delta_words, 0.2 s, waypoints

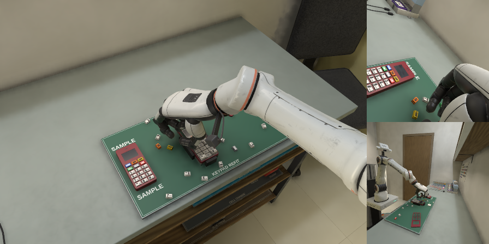R 12 643 463, -5 100 2, -85 -5 52, 5, tips 24 48 154, 25 86 157, 9 62 105, -14 57 94, -30 56 84. Base. Camera 688, 3 77 63, 100 -5 0

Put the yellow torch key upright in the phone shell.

R left 17 down 22 near 1 tipaway 1 cw 11 close 1t500501500i500499500m500500500r500500500l500500499 B499500500
